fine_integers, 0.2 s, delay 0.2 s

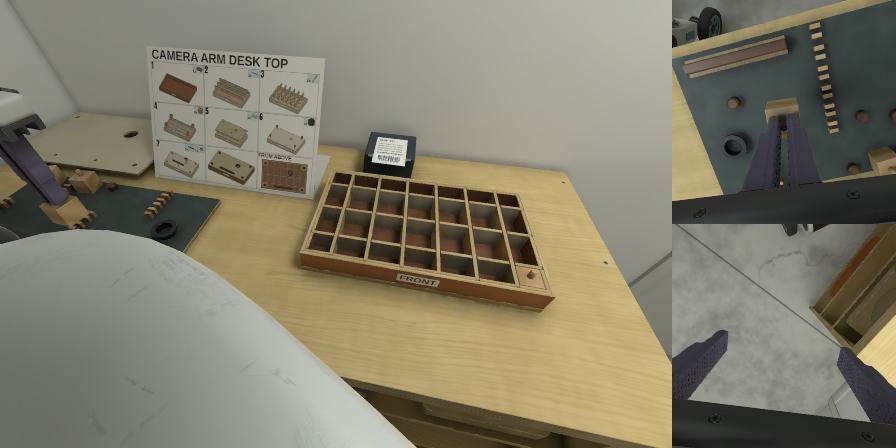R 335 -368 161, 0 0 -100, 53 85 0, 128. L 100 663 144, -3 -2 -100, -41 91 0, 8. Base. Head 41 46. Camera 131 53 466, 52 46 -72, 66 -75 0
33483,-36765,16079,8705,30162,28,12800,10038,66286,14401,6490,-30390,159,841,0,0,0,7217,8030

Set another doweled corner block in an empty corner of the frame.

33466,-36770,16101,8708,30159,37,12800,10714,66104,14533,6193,-30373,233,41,-4,-3,-2,7211,8029
